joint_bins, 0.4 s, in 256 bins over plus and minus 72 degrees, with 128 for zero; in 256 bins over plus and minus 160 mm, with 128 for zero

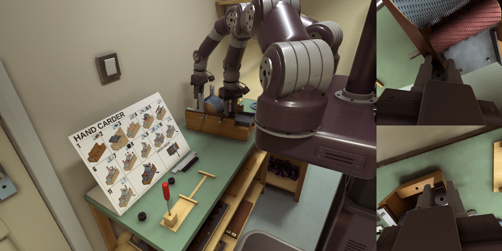R joints 14 68 7 58 0 38 -9, 608 -324 144, 14 -3 -99, -9 -100 2, 28. L joints -53 56 27 54 -1 42 19, 368 -218 138, 1 0 -100, -57 -82 -1, 28. Torso joints 819. Base. Camera -4 625 581, 52 -70 -48, -83 -56 -7

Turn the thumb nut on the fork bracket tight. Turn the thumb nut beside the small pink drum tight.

129 117 135 142 128 117 126 74 125 118 135 139 128 120 131 72 128 128 128 128
